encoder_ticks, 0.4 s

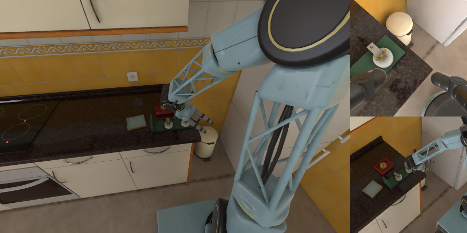R joints 25 13 45 130 116 -47 28, 599 5 179, 36 -44 -82, -78 -63 -1, 64, tips 0 -44 169, 30 125 157, 0 43 172, -30 119 162. Torso joints 507. Camera 20 190 762, 71 -12 -69, -17 -99 0
2331,2201,2559,3527,3369,1510,2367,64,0,-44,169,30,125,157,0,43,172,-30,119,162,507

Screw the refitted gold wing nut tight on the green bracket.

2331,2190,2559,3538,3355,1520,2367,64,0,-45,170,30,124,158,0,42,172,-30,124,157,507
